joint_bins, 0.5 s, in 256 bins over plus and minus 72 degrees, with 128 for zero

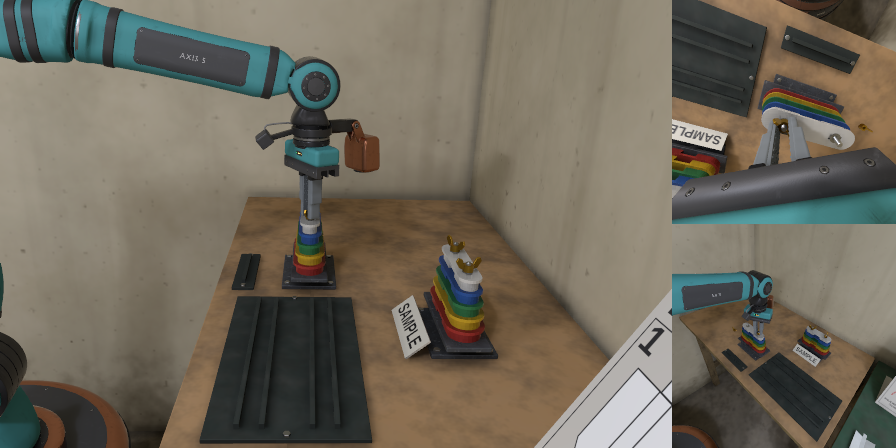R joints -19 1 101 0 78 -24, 629 201 142, 0 0 -100, -69 73 0, 14. Camera 830 -779 465, -15 93 -33, 99 17 3

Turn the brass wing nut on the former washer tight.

128 128 128 128 128 185 16
